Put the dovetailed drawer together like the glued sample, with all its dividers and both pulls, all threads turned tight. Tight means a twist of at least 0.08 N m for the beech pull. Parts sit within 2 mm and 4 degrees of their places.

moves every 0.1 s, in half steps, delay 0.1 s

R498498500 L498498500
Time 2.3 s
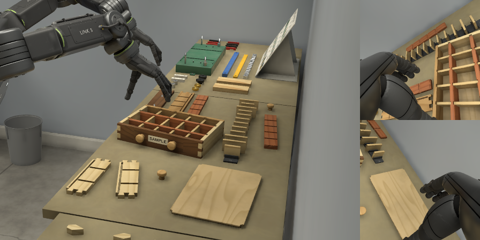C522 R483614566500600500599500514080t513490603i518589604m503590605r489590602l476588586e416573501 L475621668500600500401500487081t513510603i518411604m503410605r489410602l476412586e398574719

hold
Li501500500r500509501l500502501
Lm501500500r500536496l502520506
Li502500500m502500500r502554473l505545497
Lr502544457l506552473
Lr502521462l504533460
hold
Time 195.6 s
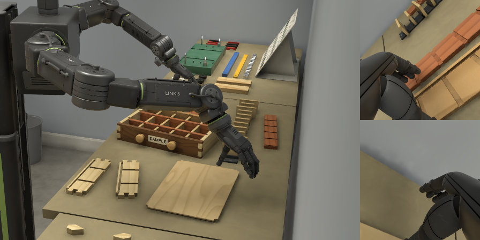C522 R544659560500600500588500452080t512488603i519589604m503590605r489590602l477586587e451603547 L510672745500600500403500524079t513505604i518415606m503413606r490414602l477416588e428601788

L494502500i500499499m500504500
Li500497498
hold
hold
Lt500498501i500494499
Lt500493501i500495499m500501500
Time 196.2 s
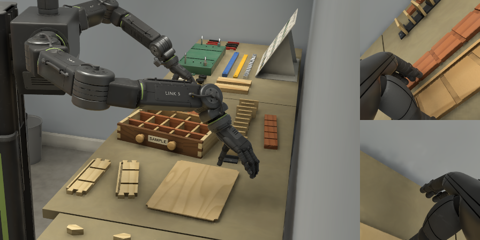C522 R544659560500600500588500452080t513489603i518589604m504590605r489590602l476588586e451603547 L510673745500600500403500524072t513504604i517421607m503418605r490418602l477417588e427601788

Lt499500500i500496499l500498499
Li500501500l499500500
Li500502500
Ll499500500
Li500501499l500501500
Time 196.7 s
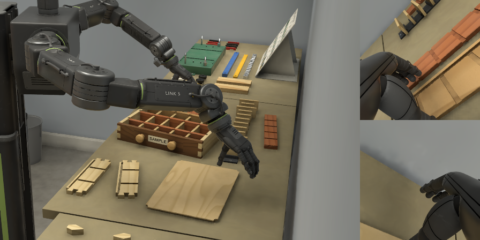C522 R544659560500600500588500452080t513489603i518589604m504590605r489590602l476588586e451603547 L510673745500600500403500524072t512503605i517418606m503419605r490418602l476417588e427601788

Rt500511501i500495501m500494500r500495500l500497502 L498504500
Rt500516501i500490501m500488500r500489500l500492504 L498516500
Rt500517501i500488500m500487500r500488500l501491504 L498526500
Rt500513501i500488500m500487501r500488500l501491504 L498534500
Rt500506500i500488500m500489500r500488500l500493502 L498530500l500499500
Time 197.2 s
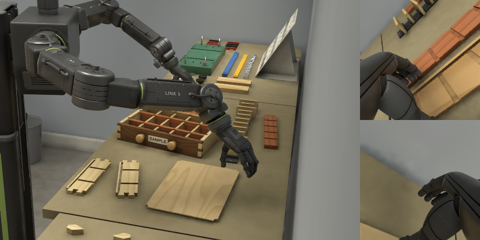C522 R544659560500600500588500452063t513503604i518579605m504579605r489580602l476581589e451603547 L509675745500600500403500524072t512503604i517419605m503419605r490418602l476418588e428602788

Rt500504500i500494500m500495500r500495500l500491502 L498520500500502500500
Rt500499500i500499500r500495500
Rt500508500i500497500m500498500
Rt500501500i500498500m500498500r500498500
Rt500506500i500496500 Lm500499500
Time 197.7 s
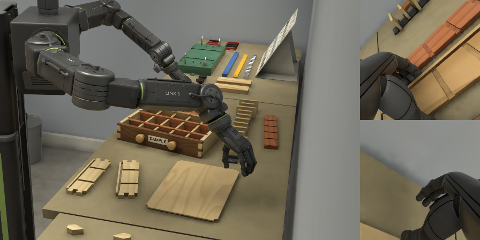C522 R544659560500600500588500452046t513511605i518570605m504570605r489569602l477570592e451603547 L510679745500600500403500524072t512503604i517419605m503419605r490418602l476417588e429603787

Rt500497500i500499500m500499500 Lt500498500i500503500m500502500r500503500l501509503
Lt500495500i500506500m500505500r500506500l501514503
Ri500501500 Lr500506500
Lt500495500i500505500m500505500r500506500l500508501
Lt500495500i500506500m500505500r500506500l500506500
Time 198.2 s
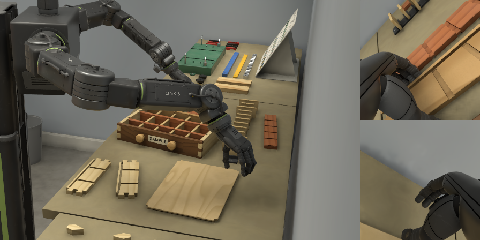C522 R544659560500600500588500452043t513511604i518567605m504568605r489568602l477570592e451603547 L510679745500600500403500525063t512499604i517423605m503423605r490423602l477430591e429603787

Lt500495500i500506500m500505500r500506500l500506500
Lt500495500i500505500m500505500r500505500l500505500
Lt501500500i501500500m500505500r500505500l500506500
Lt500499500i500501500m500500499r499500500l500498500
Lt501482499i500509500m500503499r500502500l500494500
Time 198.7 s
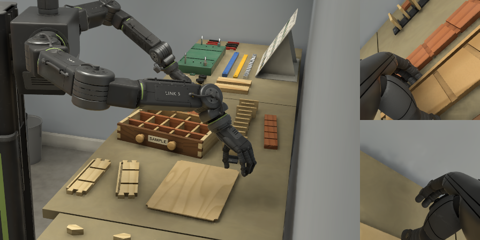C522 R544659560500600500588500452044t513511604i518567605m504568605r489568602l477570592e451603547 L510679745500600500403500525055t513497604i517428605m503429606r490429602l477438592e429603787

Lt502463493i499518498m500507498r500503500
Lt504452485i499525495m500512498r501506500
Lt503454486m500513498r500507500
R498492504504504500500 L498492500t503454484i500528494m500515497l500502500
R500484510508506498500 L498484500500498500500
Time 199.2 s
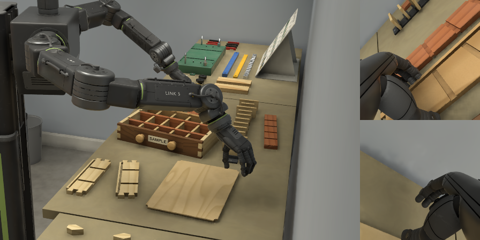C522 R544659560500600500588500452044t513511604i518567605m504568605r489568602l477570592e451603547 L510679745500600500403500525052t513493604i517429605m503429605r490429602l477432592e429603787

R503470522516512496500e506488502 L498464500m501515497r501507499
R503456534522518493500e506484504 L498440498e496488500
R505440546530522491500e506482506 L500414496e482476504
R507432554536526489500e506482504 L500396492498498500500e482476504
R508426558538528487500 L505394478494494502500e496474500
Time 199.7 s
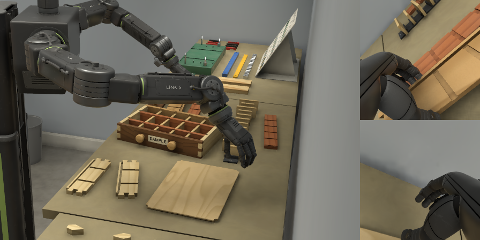C522 R545653565504599511583503445044t513511604i518567605m504568605r489568602l477570592e452601547 L510671745500600500403500524051t513493605i518429605m503429605r490429602l477434592e427601788

R508424560540530487500 L511402458488488502500e514474494
R508424560540530487500 L522420431480482503500e540472483
R508426560540530489500 L530436409474474503500
R508426560540530489500 L537446395470470503500
R508424560540530487500 L537454387468466505500
